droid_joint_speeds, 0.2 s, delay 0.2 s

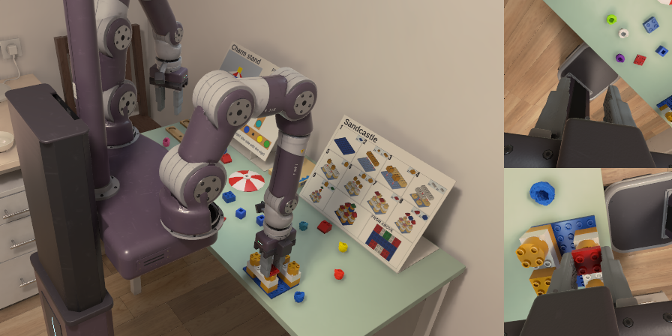R joints 1 24 61 99 -2 -4 91, 298 -192 79, -1 0 -100, -100 0 1, 31. L joints 24 1 8 140 0 31 11, 274 283 325, 1 0 -100, 57 -82 0, 41. Torso joints 809. Base. Camera -396 -916 1057, 53 64 -56, 80 -60 7

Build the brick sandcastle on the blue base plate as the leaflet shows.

[0.00, -0.01, 0.00, 0.01, 0.00, 0.00, 0.00, 0.78, 0.00, 0.00, 0.00, 0.00, 0.00, 0.00, 0.00, 0.56, -0.001, 0.000, 0.000, 0.00]
